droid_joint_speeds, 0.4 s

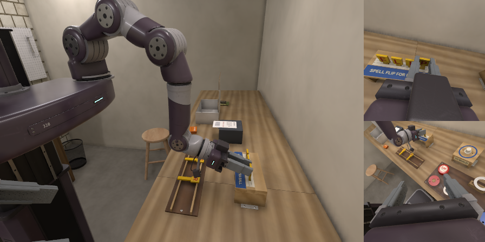R joints 61 26 36 128 72 48 -4, 264 -230 256, 44 65 -62, 76 -64 -13, 94. L joints -10 66 41 75 10 -71 1, 570 131 107, 93 0 -37, 0 -100 0, 26. Torso joints 918. Base. Camera 503 -366 481, -23 89 -40, 97 23 -6

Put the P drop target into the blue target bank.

[0.00, 0.00, 0.00, 0.00, 0.00, 0.00, 0.00, 0.00, 0.00, -0.01, 0.00, 0.01, 0.00, 0.02, -0.02, 0.56, 0.000, 0.000, 0.000, 0.000]
